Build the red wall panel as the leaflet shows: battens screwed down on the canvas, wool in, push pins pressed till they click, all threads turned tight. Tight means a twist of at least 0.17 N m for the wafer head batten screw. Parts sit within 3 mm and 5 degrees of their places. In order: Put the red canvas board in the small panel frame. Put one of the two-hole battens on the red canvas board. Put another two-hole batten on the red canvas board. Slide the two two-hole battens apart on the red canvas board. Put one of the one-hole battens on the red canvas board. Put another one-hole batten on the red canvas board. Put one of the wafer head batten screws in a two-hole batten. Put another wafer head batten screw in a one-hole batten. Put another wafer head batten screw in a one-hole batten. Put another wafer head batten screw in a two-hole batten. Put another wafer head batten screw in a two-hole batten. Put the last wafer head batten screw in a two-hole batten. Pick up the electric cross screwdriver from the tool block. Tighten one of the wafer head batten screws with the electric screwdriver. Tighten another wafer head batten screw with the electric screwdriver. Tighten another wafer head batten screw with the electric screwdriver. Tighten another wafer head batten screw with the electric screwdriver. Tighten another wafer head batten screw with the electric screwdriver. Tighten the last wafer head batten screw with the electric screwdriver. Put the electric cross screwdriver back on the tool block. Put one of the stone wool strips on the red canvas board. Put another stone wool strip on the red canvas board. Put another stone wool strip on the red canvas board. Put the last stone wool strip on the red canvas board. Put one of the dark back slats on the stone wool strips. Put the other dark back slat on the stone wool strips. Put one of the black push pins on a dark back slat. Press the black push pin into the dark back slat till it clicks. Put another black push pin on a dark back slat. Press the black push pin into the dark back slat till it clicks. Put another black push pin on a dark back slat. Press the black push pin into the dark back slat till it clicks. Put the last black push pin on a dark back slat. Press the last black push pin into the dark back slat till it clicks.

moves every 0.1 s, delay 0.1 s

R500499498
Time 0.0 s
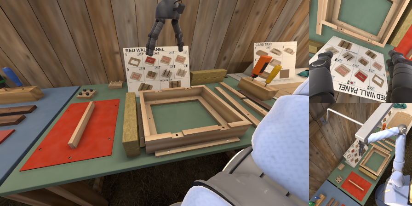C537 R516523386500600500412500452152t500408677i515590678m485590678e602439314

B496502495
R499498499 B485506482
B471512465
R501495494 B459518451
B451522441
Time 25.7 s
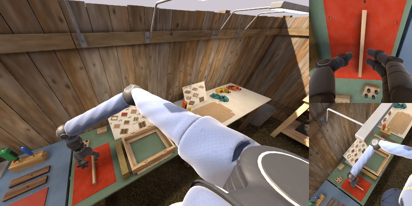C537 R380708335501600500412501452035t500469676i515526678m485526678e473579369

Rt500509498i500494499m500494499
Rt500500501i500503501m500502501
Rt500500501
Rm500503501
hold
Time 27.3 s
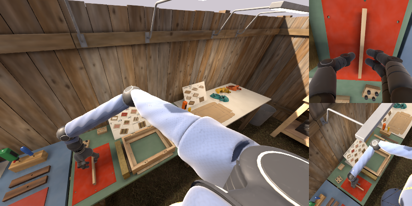C537 R380713335501600500412501452029t500473677i515526678m485525678e471582367

R500525498
R500518499
R501512499
R501507499
R500502499
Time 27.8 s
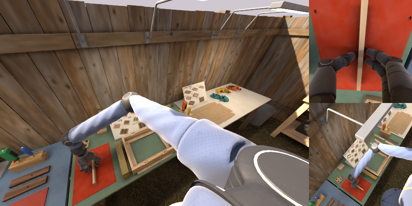C537 R380724335501600500412501452029t500473677i515526678m485525678e470589365

hold
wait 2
Rt500506500i500495500m500495500
R500499499
Rt500506500i500495500m500494500
Rt500506500i500495500m500494500
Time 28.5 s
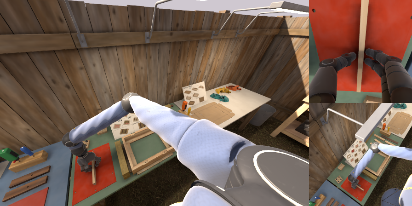C537 R380725335501600500412501452021t500478677i515522678m485521678e470589365

Rt500506500i500495500m500494500
Rt500506500i500495500m500494500
Rt500506500i500495500m500499500
Rt500505498i500497499m500495498
Rt500513494i500490496m500488495
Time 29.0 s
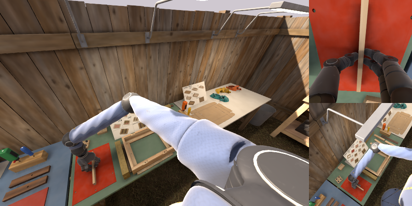C537 R380725335501600500412501452010t500484678i515517679m485517679e470589365

Rt500521489i500484493m500482492
Rt500523488i500482492m500480491
Rm500480492
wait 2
R500490499
R500479499
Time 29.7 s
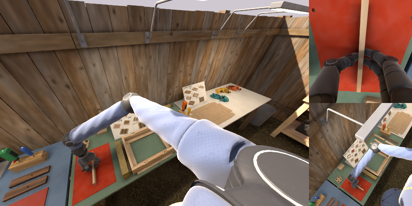C537 R380724335501600500412500452008t500486676i515516678m485516678e471588365

R499465499
R500454499e501471508
R503448499500498500500e503466510
R510449501500496500500e510467513
R529462507500488500500e524473520
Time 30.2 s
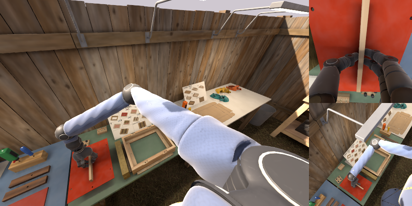C537 R382702335500600501413500450008t500486676i515516678m485516678e474574371

R549478514500480499500e538477526
R563491518499475499500e548481529
R566495518499474499500e553483528
R566498517499474499500e554485525
R566498517500473499500e554484522
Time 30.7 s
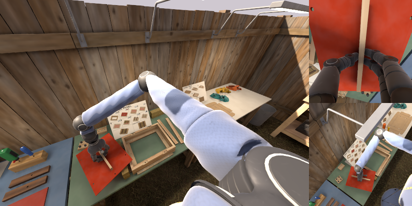C537 R411696344500600501441500419008t500486676i515516678m485516678e499562385

R566498517500473499500e557484520
R565498517500473499500
R566499518499473499500e560488515
R565498518499474499500e558486511
R566497518500474499500e560485509
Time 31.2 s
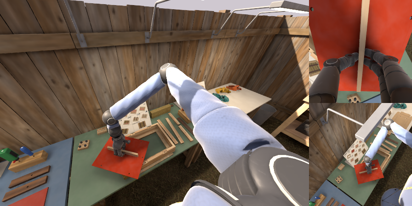C537 R446696354500600500487500401008t500486676i515516678m485516678e529554394

R565497516500474499500e562487506
R563497517500474499500e562487503
R560500514499475499500
R552496514500478499500e564503498
R545498511500482499500e559510495
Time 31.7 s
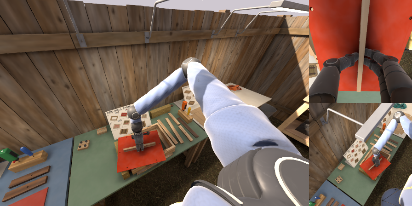C537 R477697363500600500532500405008t500486676i515516678m485516678e561551395

R534499508500487499500
R524499505500490500500e534509495
R513495504500494500500e526509496
R508498501500497499500
R504498500e509508499
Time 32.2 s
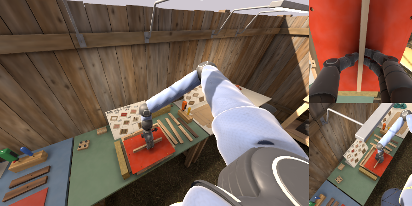C537 R489696366500600500547500412008t500486676i515516678m485516678e577554393

hold
hold
hold
hold
hold
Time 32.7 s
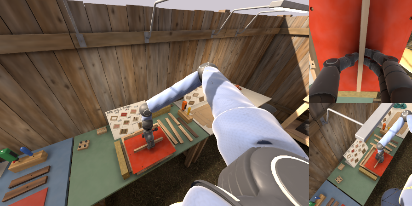C537 R489696366500600500547500412008t500486676i515516678m485516678e578555393

R499497499500499500500
hold
hold
hold
hold
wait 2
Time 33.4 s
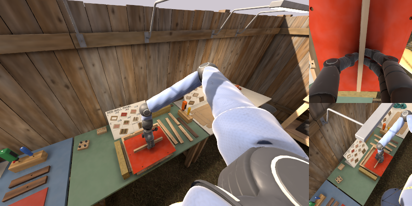C537 R489696367500600500548500412008t500486676i515516678m485516678e578555393

hold
R497498506498500500500
R495498515496500501500
R492498525493500501500
R490498530492499501500
R490501527493499501500e497501501
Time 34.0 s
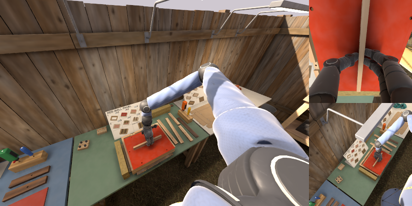C537 R486697377499599489549491413008t500486676i515516678m485516678e579556393

R492505520495500501500e495503502
R496509509
R499510502499500500500
R501508501
R501507503
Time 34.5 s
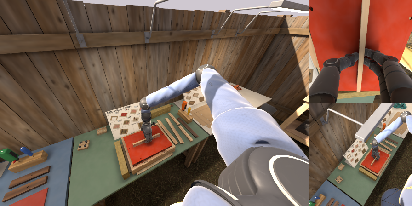C537 R485702381499599485549487414008t500486676i515516678m485516678e577559393

R501508503
R500511501
R500513499501500500500
R501515499
R500514498503500500500
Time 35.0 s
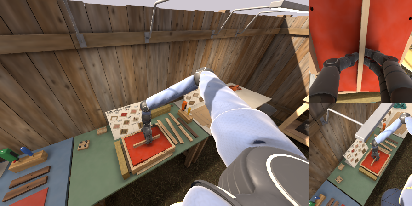C537 R485709383499599486549488414008t500486676i515516678m485516678e575563393

R500515497505500500500t500521490i500481492m500480491
R500516495506500499500e491509501
R499515495506500499500e490509501
R499511496506500499500e490507501
R499508497
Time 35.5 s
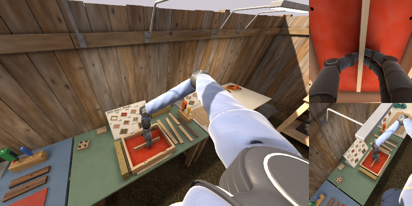C537 R485718381501600495549496413008t500486676i515516678m485516678e571567394

R499505498502500500500
R500504498
hold
hold
hold
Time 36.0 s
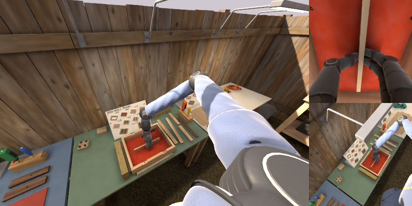C537 R484720382500600496549497413010t500485677i515517678m485517679e570569394

R500499499t500516493i500486495m500485494
Rt500506498i500495498m500495498
Rt500499500i500501500m500501500
Rt500498500i500502500m500502500
Rt500497500i500503500m500503500
Rt500496500i500504500m500504500
Rt500487500i500511500m500511500
Rt500486500i500511500m500511500
Ri500508500
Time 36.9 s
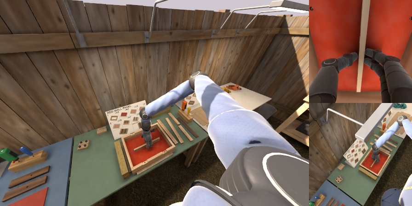C537 R485720381500600496549496413027t500475677i515525678m485525679e570569394

hold
hold
hold
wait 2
R499489498
R499478498
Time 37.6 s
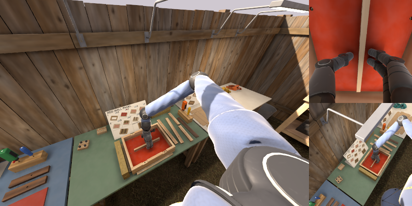C537 R484718381500600496549497413040t500468677i515531678m485531679e570568394

R499465499
R501456500e510475499
R510453506500494499500e519469498
R522458515500486500500e526468495
R539476525500478500500
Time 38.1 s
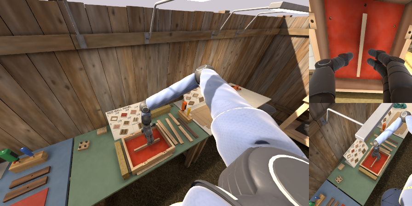C537 R491698386500600497560498420040t500468677i515531678m485531679e579555393

R550487536500471500500
R557499538500468500500
R555499538501467500500e541490486
R556499538501467500500e537488486
R555498537501467500500
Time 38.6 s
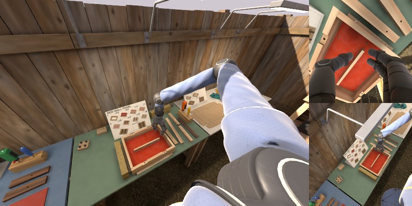C537 R519698407501600498594499466040t500468677i515531678m485531679e601548386

R556498538501467500500
R556499538501467500500
R553498537501469501500e534511483
R549500533502471500500e537526481
R542508526502476500500e529533484
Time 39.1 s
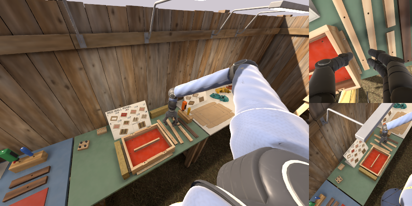C537 R545698425500600499598500518040t500468677i515531678m485531679e621551376

R530516520501482500500
R515520510501490500500e503523499
R504518504501496499500
R501513499
R499506499501500500500
